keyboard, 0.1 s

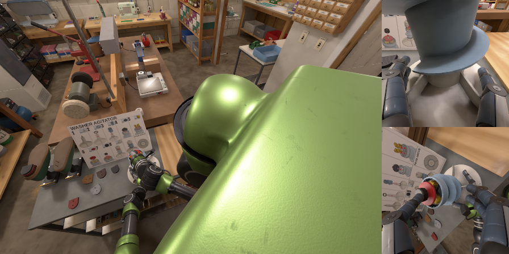R -261 704 365, -25 80 54, 74 52 -43, 83, tips 0 -52 146, 12 48 147, -12 48 147. L -306 869 397, -35 28 89, 94 10 34, 126, tips 0 74 146, 12 -74 147, -12 -76 146. Base. Head -66 50. Camera 909, 0 76 64, 100 0 0

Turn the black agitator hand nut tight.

R> a5 w5 x19 thumb 0 1 -1 L> thumb 0 2 0
